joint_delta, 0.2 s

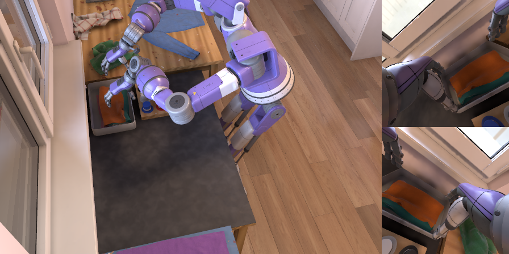R joints 91 53 -77 107 44 -69 60, 556 -197 142, 0 0 -100, 100 -2 0, 94, tips 15 -8 124, 21 100 125, 4 101 125, -12 100 122. L joints 96 21 -84 95 38 -80 76, 560 -10 142, 1 0 -100, -100 2 -1, 94, tips 15 8 124, 21 -101 125, 4 -101 125, -13 -100 122. Torso joints 455. Base. Camera 513 1193 1392, -14 -61 -78, -97 22 -1

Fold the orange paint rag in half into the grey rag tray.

R512530514565518461514502t500496499i500505499m500504500r500506500 L515533512573519458514502t500503499i500495499m500495500r500494500 B500500500
